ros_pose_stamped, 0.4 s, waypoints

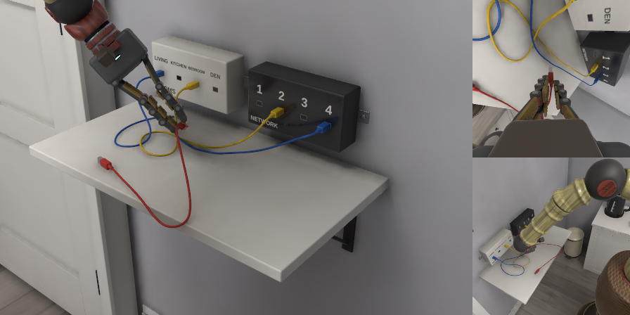R 635 107 100, 37 -53 -76, 68 -41 61, 11. Camera -1 -715 582, 61 63 -48, 72 -70 0
pose: {position: {x: 0.6354, y: 0.1071, z: 0.1003}, orientation: {x: 0.837, y: 0.424, z: 0.047, w: 0.343}}
gripper: {position: 0.0109}

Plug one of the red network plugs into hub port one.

pose: {position: {x: 0.6652, y: 0.0790, z: 0.1022}, orientation: {x: 0.789, y: 0.297, z: 0.087, w: 0.531}}
gripper: {position: 0.0000}
